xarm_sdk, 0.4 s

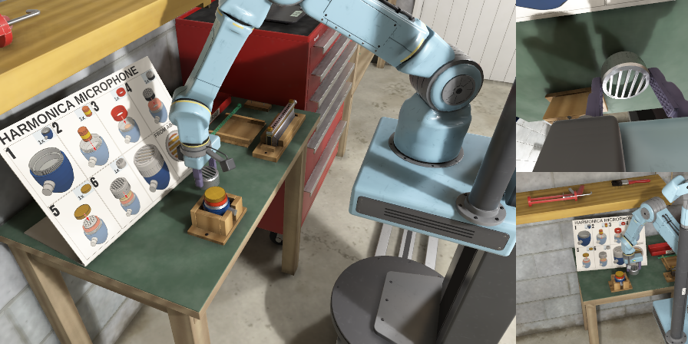R 532 245 42, 0 0 -100, 1 -100 0, 58. Base. Camera 90 904 667, 32 -72 -61, -92 -40 -1
arm.set_servo_cartesian([531.6, 245.1, 42.3, 179.8, 0.2, 0.5])
arm.set_gripper_position(682)
base.move(0.0, 0.0, 0.0)

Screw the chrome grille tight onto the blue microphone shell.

arm.set_servo_cartesian([512.3, 256.8, 91.1, 179.9, 0.2, 26.9])
arm.set_gripper_position(627)
base.move(0.0, -0.2, 0.0)
